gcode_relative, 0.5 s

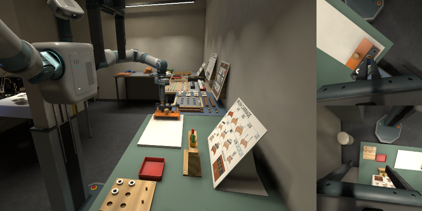R 463 -346 512, 0 0 -100, 0 100 0, 128. L 451 458 158, 0 0 -100, -74 68 0, 11. Base. Camera 698 -831 528, -20 93 -30, 98 20 -3

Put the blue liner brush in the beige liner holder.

T2 G91 G1 X-0.2 Y-1.0 Z96.8 A0.0 B0.0 C0.0 S0.0
